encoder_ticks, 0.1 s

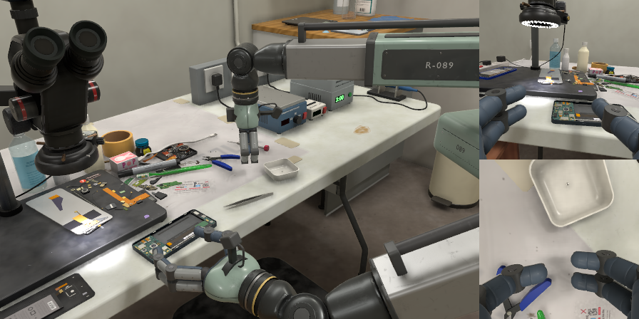R joints 32 87 139 0 -88 -114, 517 -467 40, -2 1 -100, 15 99 1, 22, tips 0 -20 130, 12 19 131, -12 19 131. L joints -12 65 154 115 -47 -35, 707 -131 75, 60 -80 0, -80 -60 0, 69, tips 0 44 144, 12 -43 145, -12 -43 145. Torso joints 546. Camera 711 415 509, -17 -87 -46, -98 21 -3
2417,3037,139,2048,1047,750,22,0,-20,130,12,19,131,-12,19,131,1915,2791,154,3362,1511,1650,69,0,44,144,12,-43,145,-12,-43,145,546

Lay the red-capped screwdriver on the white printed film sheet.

2482,3038,172,2045,1043,845,22,0,-20,130,12,19,131,-12,19,131,1915,2791,154,3362,1511,1650,69,0,44,144,12,-43,145,-12,-43,145,546
